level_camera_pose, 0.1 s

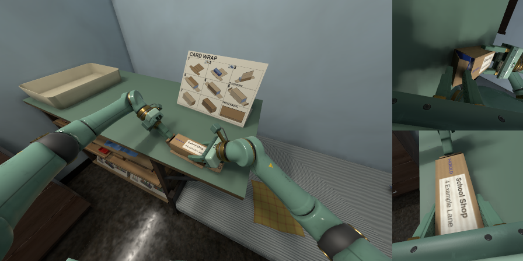R 0 425 315, -70 58 43, 52 -1 86, 62. L -120 416 387, 69 58 -43, 49 -81 -31, 19. Base. Camera 456, 0 70 71, 100 0 0
R500606329430558543552499586062 L470604347569558457549419469019 B500500500

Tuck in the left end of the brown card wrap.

R500606329430557543552500586057 L471604346569558457549419470013
